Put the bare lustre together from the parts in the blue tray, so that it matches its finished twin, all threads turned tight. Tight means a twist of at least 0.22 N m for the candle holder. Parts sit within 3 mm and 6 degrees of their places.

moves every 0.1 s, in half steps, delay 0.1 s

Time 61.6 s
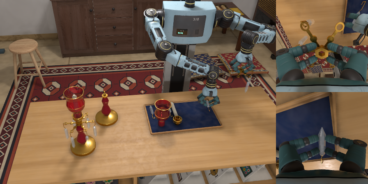C539 R605777556499598482600500493012t519486608i519514608m481514608r481486609e537705592 L648728573501600499400501500021t519519609i519481609m481481609r481519609e699694626

R509468516464464499500r500504498e471464483 L500502502500550500500
R509468516464464497500t500502499e471468485 L500502502500550500500
R509470516464464495500e470470487 L500502502500550500500
R511470516466464495500r500503498e470472489 L498500502498550500500
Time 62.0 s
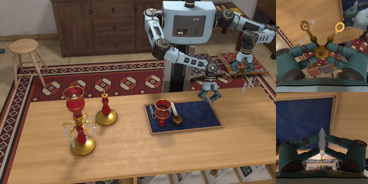C539 R607771557506593463599499514012t519486608i519514608m481514608r481487609e532701590 L648728573501600499404501527021t519519609i519481609m481481609r481519609e699694626

R511468516466464493500 L498500502498548500500
R511470516466464491500 L498500502498546500500
R509470516466464489500 L498500502500540500500
R510470514466464487500i500498499 L498500502500536500500
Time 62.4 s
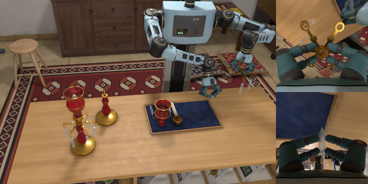C539 R610766559518584449594500533012t519487608i519514608m481514608r481487609e528697588 L648728573500600498414501552021t519519609i519481609m481481609r481519609e699694627

R510470514467464485500 L498500502500530500500
R512470514469464483500 L498500502500524500500
R512470514469464481500 L498500502500520500500
R512470514471464479500 L498500502500514498500
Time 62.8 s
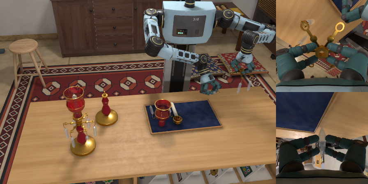C539 R612760561536571440586500551012t519487608i519515608m481514608r481487609e522695587 L648728573500600499424501565021t519519609i519481609m481481609r481519609e699694627

R512470514471464479500
R512470514473464477500
R512472514475464475500 L498500502498502500500
R512472512475466475500
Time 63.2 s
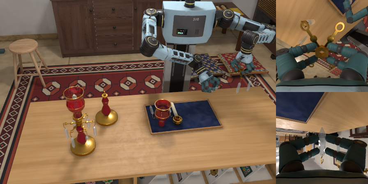C539 R615755563555557439574500567012t519487608i519515608m481514608r481487609e515695587 L648728573500600499427501569021t519519609i519481609m481481609r481519609e699694626

R512472514477466473500
R512472512477466473500 L498500502500500500500m500513490r500488493
R514472512479466471500
R514472512481466471500
